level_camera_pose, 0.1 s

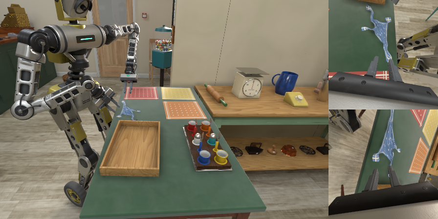R -253 470 893, 49 80 34, 60 -60 54, 28. L -232 473 1153, -2 77 -64, -100 5 9, 28. Base. Camera 543, 2 46 89, 100 -4 0
R437618473549580534560440554028 L442618538498577436400505509028 B500500500

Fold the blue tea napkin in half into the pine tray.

R436616473549580534560440554028 L442616539498577436401505509028
